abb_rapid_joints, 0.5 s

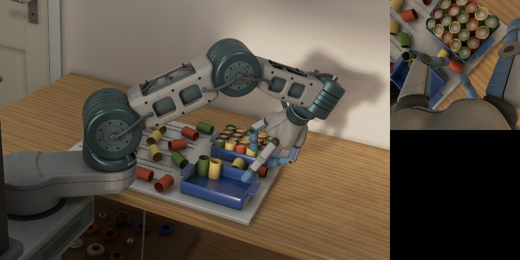R joints 54 2 56 61 -66 61 100, 540 -373 82, 24 43 -87, -5 -89 -45, 40, tips 0 -29 157, 124 0 138, 0 29 158, -124 0 138. Torso joints 536. Base. Camera -736 -620 764, 85 29 -44, 37 -93 9
MoveAbsJ [53.6,2.4,55.6,61.1,-65.9,61.4,100.0], vmax, fine, tool0;
g_MoveTo 39.5;
Set_thumb [0.0,-29.4,157.5];
Set_index [123.8,0.0,138.0];
Set_middle [0.0,29.2,157.6];
Set_ring [-123.7,0.0,138.4];
Set_torso [536.0];
Set_base [0.0,0.0,0.0];

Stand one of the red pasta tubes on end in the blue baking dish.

MoveAbsJ [54.1,3.0,51.9,70.6,-57.5,53.7,97.1], vmax, fine, tool0;
Set_index [123.3,0.0,138.4];
Set_middle [0.0,28.9,157.5];
Set_ring [-123.3,0.0,138.5];
